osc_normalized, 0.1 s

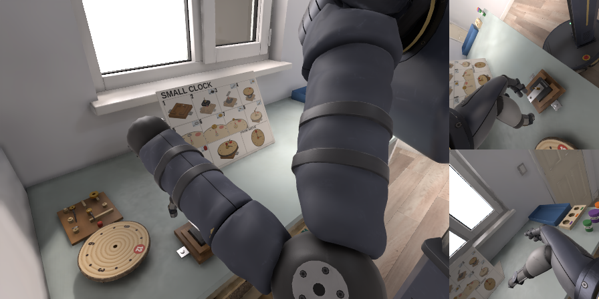R 435 -223 261, 36 88 -30, 92 -39 -3, 96, tips 15 -12 123, 21 106 124, 4 106 125, -13 107 122, -28 104 102. L 134 469 94, 8 28 -96, -42 88 22, 48, tips 15 -17 125, 24 -81 126, 6 -79 126, -10 -40 66, -21 -39 60. Base. Camera -274 444 497, 84 -13 -52, -15 -99 0

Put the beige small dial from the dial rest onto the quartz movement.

[0.000, 0.000, 0.000, 0.000, 0.000, 0.000, -1.00, 0.000, 0.000, 0.000, 0.000, 0.000, 0.000, 0.000, 0.000, 0.000, 0.000, 0.000, 0.000, 0.000, 0.000, 0.000, -0.009, 0.034, -0.002, 0.098, 0.022, -0.056, 0.37, 0.000, -0.017, 0.001, 0.000, 0.024, 0.000, 0.000, 0.011, 0.000, 0.000, 0.000, 0.000, 0.000, 0.000, 0.000, 0.000, 0.000, 0.000]
